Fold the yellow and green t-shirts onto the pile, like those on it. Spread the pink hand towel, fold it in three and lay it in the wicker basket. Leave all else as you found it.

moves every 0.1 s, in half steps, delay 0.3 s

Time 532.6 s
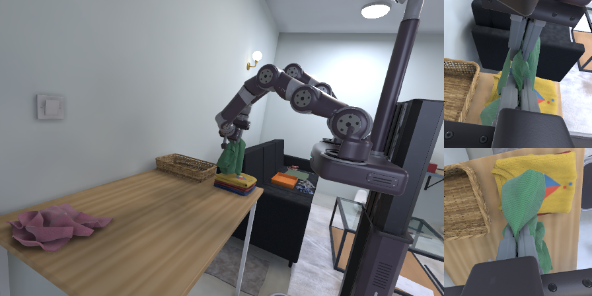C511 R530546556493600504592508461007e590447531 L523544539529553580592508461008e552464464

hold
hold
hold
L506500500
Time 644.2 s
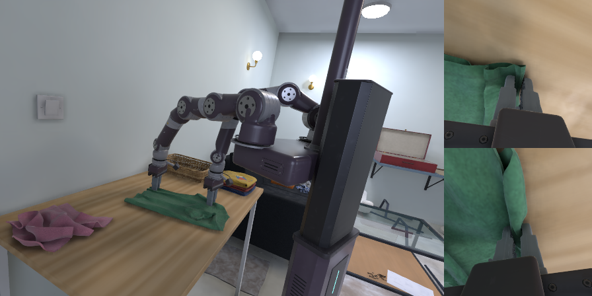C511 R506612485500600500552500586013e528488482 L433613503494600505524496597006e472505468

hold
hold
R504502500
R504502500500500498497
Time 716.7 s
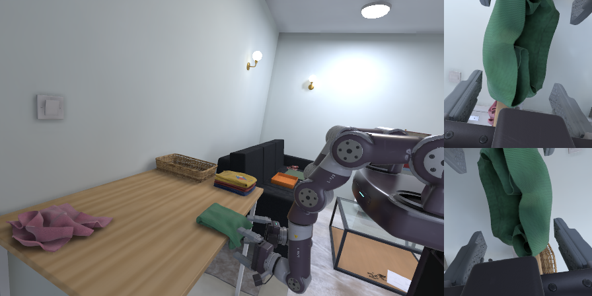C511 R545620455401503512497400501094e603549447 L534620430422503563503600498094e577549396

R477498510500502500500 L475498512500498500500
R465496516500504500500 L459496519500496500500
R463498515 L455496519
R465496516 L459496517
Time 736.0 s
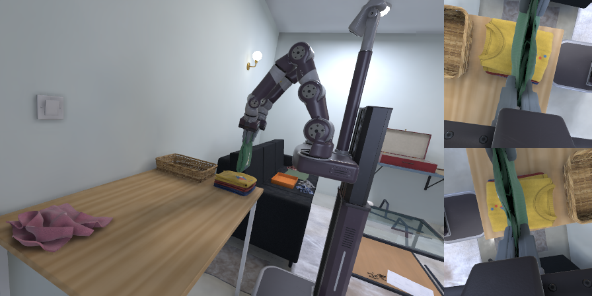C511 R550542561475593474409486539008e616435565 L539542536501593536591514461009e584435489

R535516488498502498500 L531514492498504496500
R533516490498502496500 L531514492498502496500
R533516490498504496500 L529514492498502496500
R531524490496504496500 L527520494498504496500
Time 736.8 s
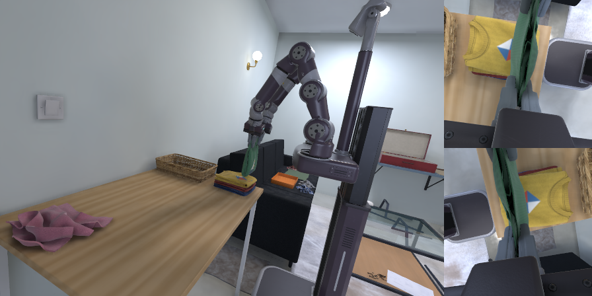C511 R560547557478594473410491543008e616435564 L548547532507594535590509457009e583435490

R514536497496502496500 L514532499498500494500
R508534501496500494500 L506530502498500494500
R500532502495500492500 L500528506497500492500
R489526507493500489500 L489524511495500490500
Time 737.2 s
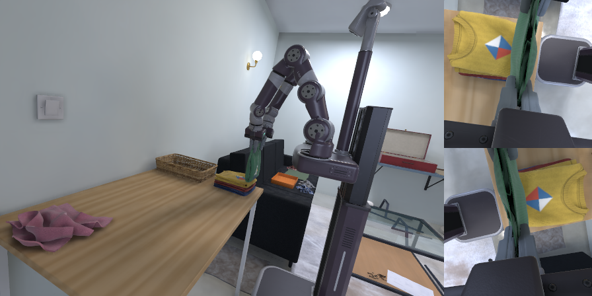C511 R563554555482594471411496544008e611438565 L551554531512594532589504455009e579438493

R481520513493500489500 L481520515493500487500
R475516516493500487500 L475516516493500487500
R475516516493500487500 L475516518493500487500
R475516516493500487500 L475514518493500487500
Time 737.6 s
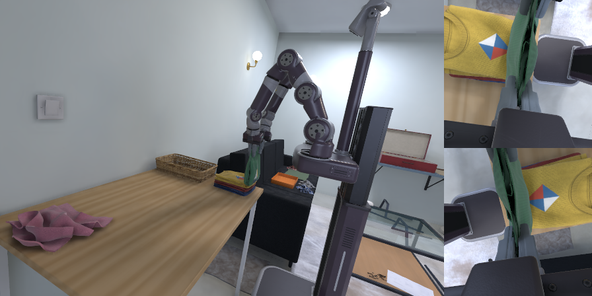C511 R561559556488594468411504544008e604442568 L549559532518594530589497455009e572443497

R477516514493500487500 L477516516493500485500
R479520515493500487500 L479518515493500487500
R481522513493500489500 L481522515495500490500
R481524513495502490500 L481522515495500490500
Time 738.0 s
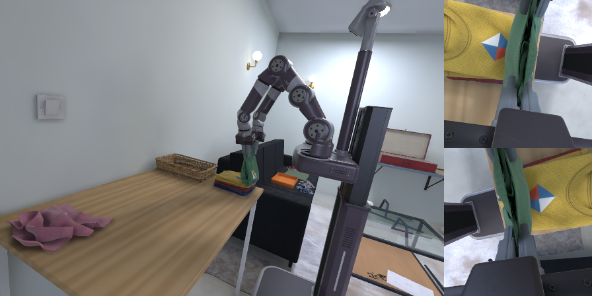C511 R555562559497593464411514544008e596448571 L543562535527593525589486456009e565450501

R481522513495500490500 L481522515495500490500
R481522511495500490500 L481522513495500490500
R481524511493500489500 L483522515495500490500
R481524511493500491500 L483522515495500490500
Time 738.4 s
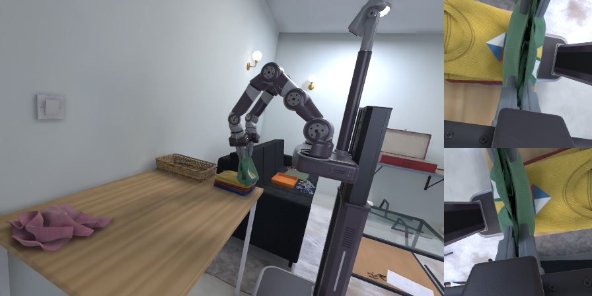C511 R550566562505591460413524544008e590456575 L537566538536591520587476457009e558457504

R481524513495500492500 L483524515495498490500
R483524511495500490500 L485526511495500490500
R485526509495500490500 L487526511495500492500
R487528509497500490500 L489528511495500492500
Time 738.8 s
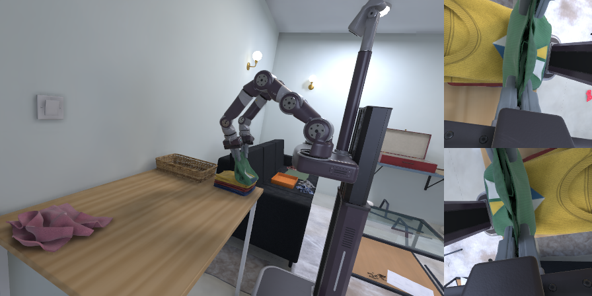C511 R545571565512589456415532542008e584464577 L532571540543589517584467458009e553466507

R489530509497500492500 L489528509495500492500
R489530507497500492500 L489528509495500492500
R489526507495500492500 L491526509495500492500
R496516504496500494500 L498516506496500494500
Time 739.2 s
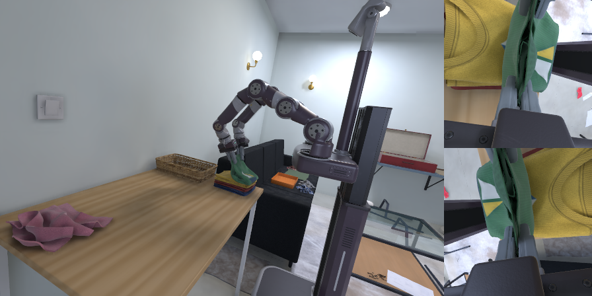C511 R541575566519587454418539541008e580472579 L529576542548587513582461459009e549474509

hold
hold
R506500498
hold
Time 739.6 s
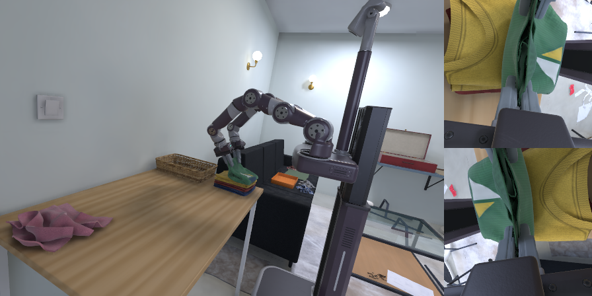C511 R538581568524584452420546540008e576481580 L526581544553584510580454460009e546484511

hold
hold
R506500500
hold
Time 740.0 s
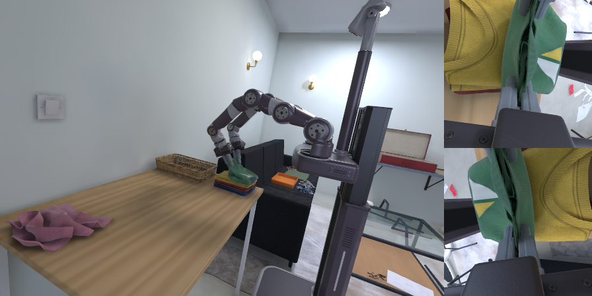C511 R538581568524584452420546540008e576481580 L526580544553584510580454460009e546484511

hold
hold
hold
hold
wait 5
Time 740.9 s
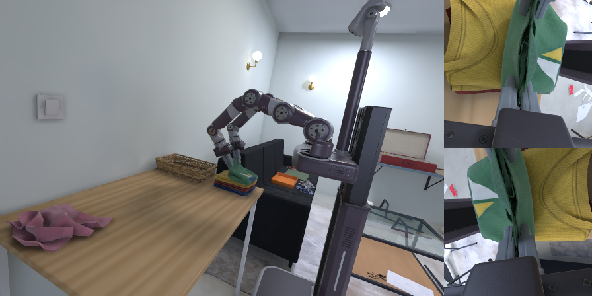C511 R538581568524584452420545540008e576481581 L526580544553584510580454460009e546484511

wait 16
R498510504498500498500 L500510504498500498500
R489520507494502496500 L493520508498500494500
R487526509494502494500 L496528506497500490500
R493526508494502494500 L500528504497498488500
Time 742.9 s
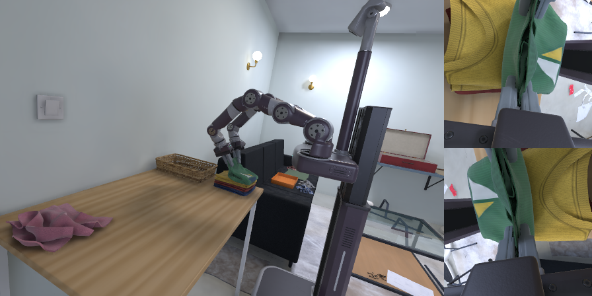C511 R537581568524584452420546540008e575482581 L525581544553584510579454460009e545485511

R502522502494500494500 L506524500497498490500
R506520500494500494500 L514522495495498490500
R512520499495500492500 L519520491495500490500
R518520495495500490500 L519516489
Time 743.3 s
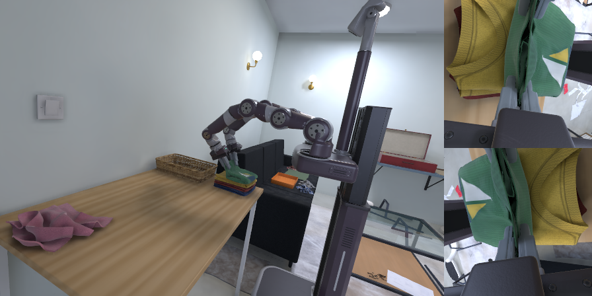C511 R534586570528581448423551538008e573493583 L521586546559581509577449461009e543498512

R525516494 L525510486
R531510490497502492500
hold
L544504479
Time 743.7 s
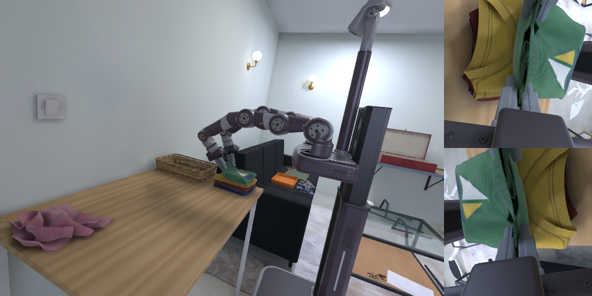C511 R531589571530580447424553537008e572500583 L517588548560580508576447461009e542509512

L544504479496500494500
hold
hold
hold
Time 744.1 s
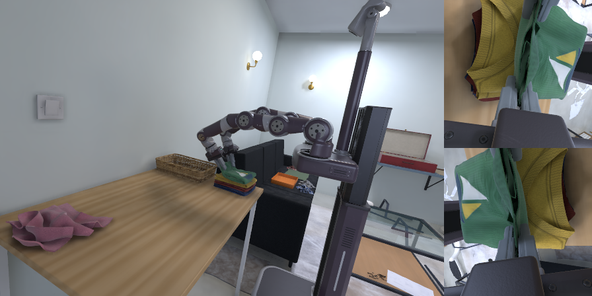C511 R531589571529580447424553538008e572500583 L517588548560580508576447461009e542509512

hold
R537508489
R539510491
hold
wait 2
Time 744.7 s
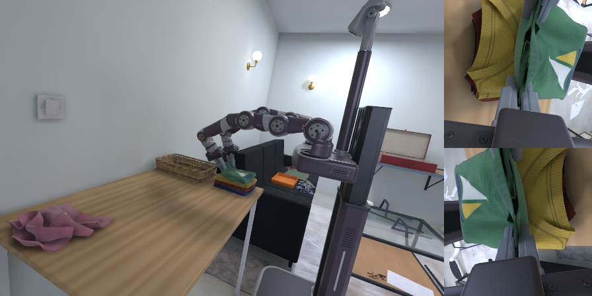C511 R531589572529580447424553538008e572500583 L517588548559580508576448461009e542509512

L544506477
hold
R533506490496500494500 L554510472493500489500
hold
hold
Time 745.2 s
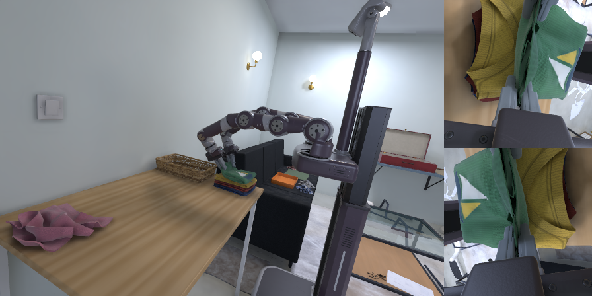C511 R531589572529580447424553538008e572500583 L517588548559580508576448461009e542509512

hold
hold
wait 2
R535508488496500494532 L544506477495498492531
L544504479
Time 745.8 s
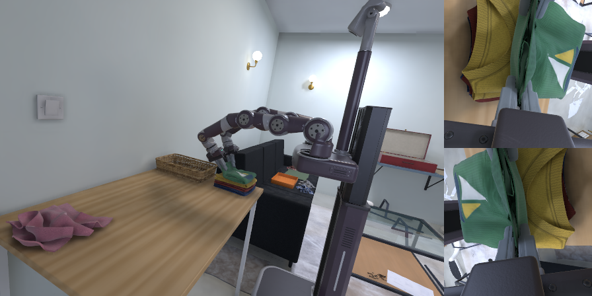C511 R531589572529580447424553538008e572500584 L518589547560579507575446462009e542508512

R533506488 L542504479497500492500
hold
L542506479496500494500
R531506490498500496500 L539506481496498496500
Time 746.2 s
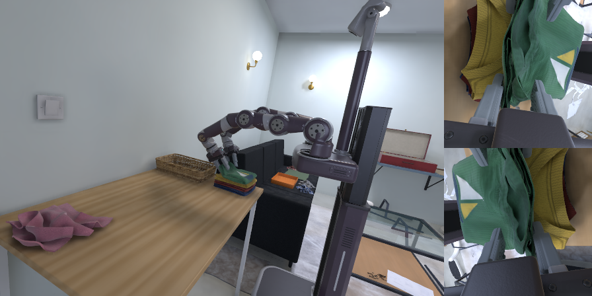C511 R531589572529580447424553537040e572500584 L519588547561579508575446462040e542508512

R527504492502500500500 L535506484500498500500
R516500497505500508500 L523502490504498506500
R504496502507502515500 L512498495507500513500
R496494506509502519500 L506498498509500517500
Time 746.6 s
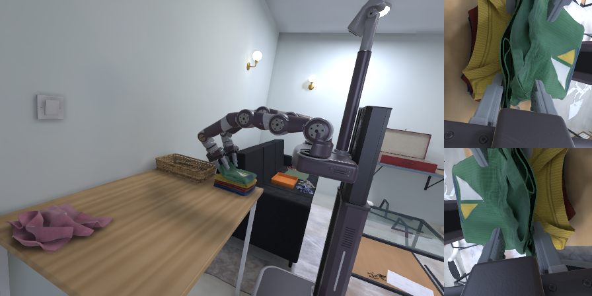C511 R531589572528581448423551538040e572499583 L518589548559580509577449461040e542506512

R491492509509500521500 L504496500509500519500
R487488511511500521500 L500492504509500519500
R483484511510500523500 L494486506509500521500
R481482511510500523500 L489484507511500521500
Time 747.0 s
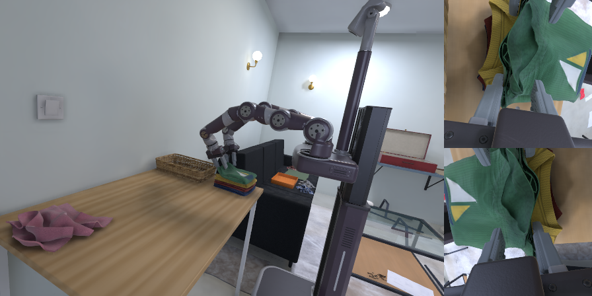C511 R527588574516587454417537541040e574491583 L514587550546587516583463458040e543496512

R483480509511500521500 L491482507509498519500
R489478507509500517500 L498480506507498515500
R496476504505500512500 L502478504505500510500
R498476504503500510500 L502476502505500508500
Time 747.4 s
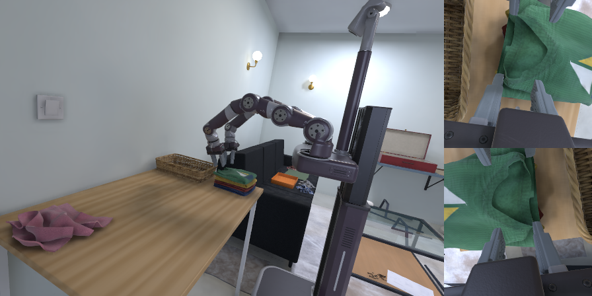C511 R523585576504591460413523543040e575485582 L509584552534592521587478456040e544489511

R498476504503500508500 L500476504505500508500
R498476502503500508500 L500476504505500508500
R500476500503500508500 L502476504503500508500
R506474498503500508500 L508474501504500506500
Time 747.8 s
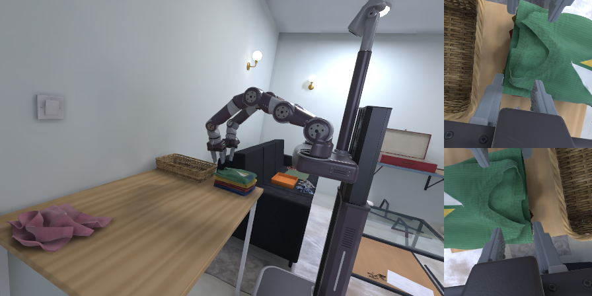C511 R520579577496593464411513544040e578477581 L508578553526593525589487456040e546480510

R512472497501500508500 L510470499504500506500
R514470495502500506500 L514470497504500506500
R512470495502500506500 L514470497504500506500
R512470495502498506500 L514470497502500506500
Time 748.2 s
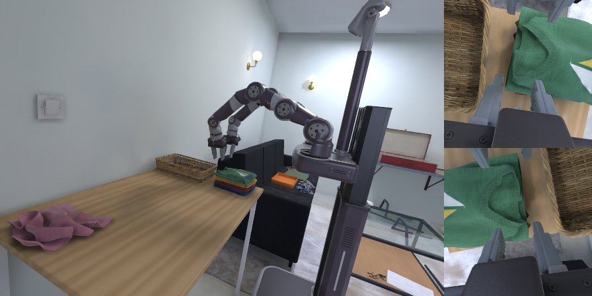C511 R520574577490594467411507545040e580471580 L508573553521594528589493456040e549474509

R512472497502498506500 L512472497502500504500
R514472497502500504500 L514472497504500504500
R512476497502500504500 L512474497504500504500
R508486497 L510484499
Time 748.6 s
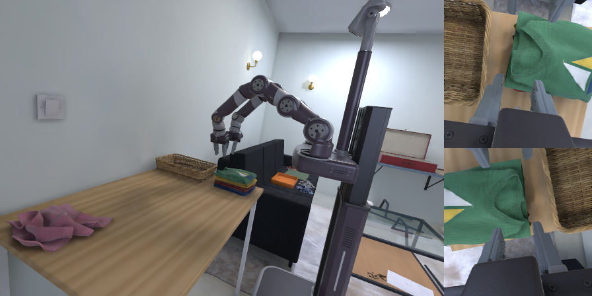C511 R522567576487594468410502544040e584464578 L509567552517594529590497456040e552467507

R506496498
hold
hold
hold
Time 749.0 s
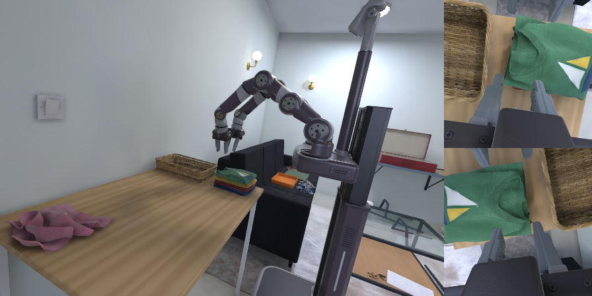C511 R523564576485594470410500544040e586461577 L510563552516594531590500456040e554463506

hold
R504500500 L508500501
L508502503
R504500500
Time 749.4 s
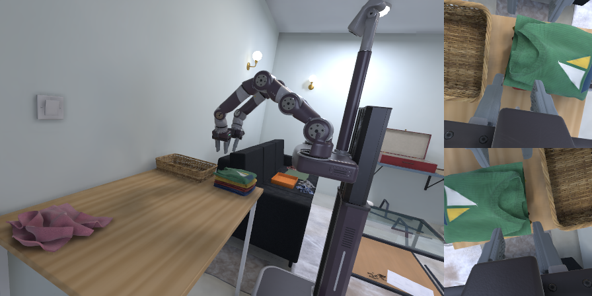C511 R523564576485594469410500544040e586461577 L510563552516594531590500456040e554463506

hold
hold
R514494495501508512500 L512494495505490508500
R523486492504516522500 L521488489511480515500
